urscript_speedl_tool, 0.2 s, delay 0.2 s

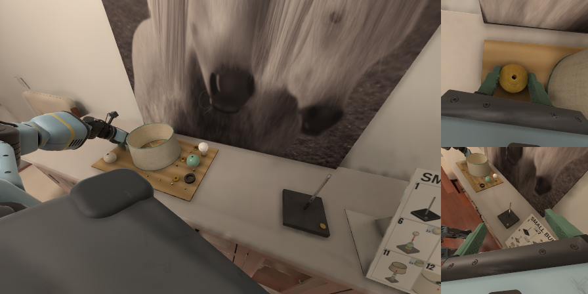R 415 40 22, -40 56 73, 71 -31 63, 110. L -453 483 634, 37 71 60, 86 0 -52, 52. Base. Head 35 41. Camera 507, 0 65 76, 100 0 0

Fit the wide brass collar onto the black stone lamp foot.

speedl(in_tool([0.000, 0.000, 0.000, 0.00, 0.00, 0.00]), a=5) # right
rq_move(0) # right
speedl(in_tool([0.120, 0.014, -0.123, -0.03, -0.01, 0.03]), a=5) # left
rq_move(158) # left
set_base([0.000, 0.000, 0.00])
set_head([0.00, 0.00])
